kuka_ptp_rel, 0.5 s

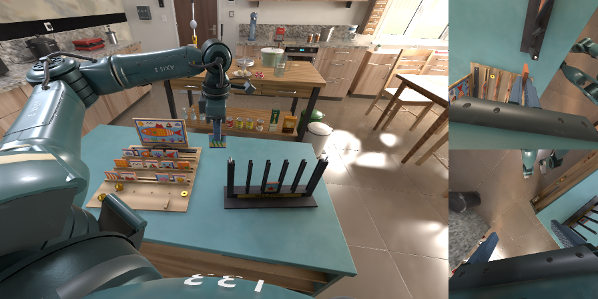R joints 135 60 -99 120 -55 105 -117, 320 -239 418, 0 0 -100, 0 100 0, 110. L joints 103 62 -94 106 -82 96 -12, 438 304 278, 0 1 -100, -83 -56 -1, 7. Torso joints 491. Base. Head 34 40. Camera 99 48 579, 63 43 -64, 56 -83 0

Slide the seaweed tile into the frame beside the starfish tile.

R: PTP_REL {A1 0.11, A2 -0.18, A3 0.07, A4 0.03, A5 0.16, A6 0.00, A7 0.22}
L: PTP_REL {A1 -1.87, A2 -19.60, A3 -1.99, A4 -10.93, A5 0.44, A6 -4.91, A7 9.25}
L: GRIP(0.0)
